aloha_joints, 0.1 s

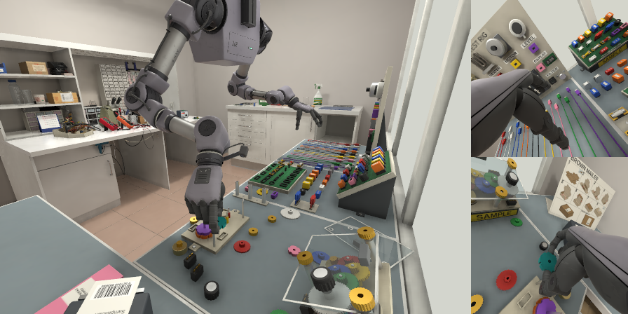R joints -26 28 102 -12 -63 89, 310 -501 88, 8 4 -100, 40 -92 0, 21, tips 15 22 108, 23 71 110, 5 45 63, -12 42 56, -28 39 52. L joints -46 20 133 -4 -36 23, 290 320 190, 24 0 -97, -97 0 -24, 96, tips 15 12 123, 26 -105 124, 5 -106 125, -16 -106 122, -40 -102 103. Torso joints 575. Base. Camera 576 -824 391, -52 80 -31, 84 54 -1
[-0.808, 0.357, 2.314, -0.071, -0.626, 0.408, 1.00, 0.015, 0.012, 0.123, 0.026, -0.105, 0.124, 0.005, -0.106, 0.125, -0.016, -0.106, 0.122, -0.040, -0.102, 0.103, -0.457, 0.494, 1.780, -0.211, -1.102, 1.548, 0.22, 0.015, 0.022, 0.108, 0.023, 0.071, 0.110, 0.005, 0.045, 0.063, -0.012, 0.042, 0.056, -0.028, 0.039, 0.052, 0.575, 0.000, 0.000, 0.000]

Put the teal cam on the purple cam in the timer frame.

[-0.808, 0.356, 2.314, -0.072, -0.626, 0.408, 1.00, 0.015, 0.012, 0.123, 0.026, -0.105, 0.124, 0.005, -0.106, 0.125, -0.016, -0.106, 0.122, -0.040, -0.102, 0.103, -0.577, 0.470, 1.871, -0.277, -1.115, 1.636, 0.06, 0.016, 0.027, 0.108, 0.022, 0.066, 0.108, 0.005, 0.044, 0.064, -0.012, 0.042, 0.056, -0.027, 0.040, 0.051, 0.575, 0.000, 0.000, 0.000]
